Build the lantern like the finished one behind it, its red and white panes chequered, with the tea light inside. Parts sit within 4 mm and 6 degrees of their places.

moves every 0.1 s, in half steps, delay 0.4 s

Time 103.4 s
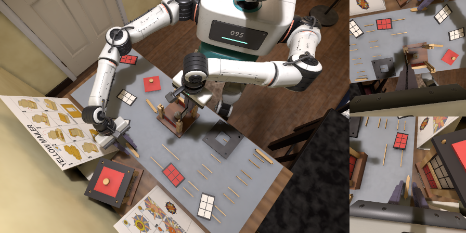C570 R447710286529591471429500430032e444642378 L511669320500600500426500567003e585613323

R500508500 L500504500
R500516500 L500510500
R500530500 L500518500
R500538500 L500524500
R500540500 L500524500
R499534498 L500520500
R500524500 L502514499
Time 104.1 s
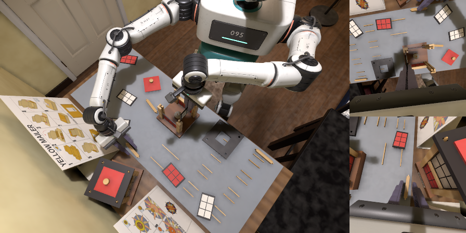C570 R447712286528591471429500430032e444643378 L511670320500600500426500567003e585614323

R500512500 L502508499
hold
hold
R500500500500500500475 L500516500
L500534500
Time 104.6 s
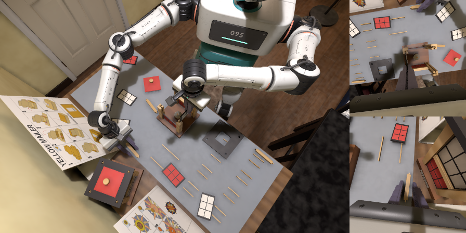C570 R447721285529591471429500430032e445647377 L511676320500600500426500567003e586617322

L500560500
L500580500
L500590500
L497588499
L498578501
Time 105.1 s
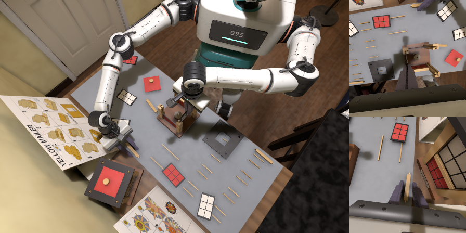C570 R447722285528591470429500430032e445647377 L511680320500600500426500567003e586618321

L501564502
L500542500
L500522500500500500521
L500508500
hold
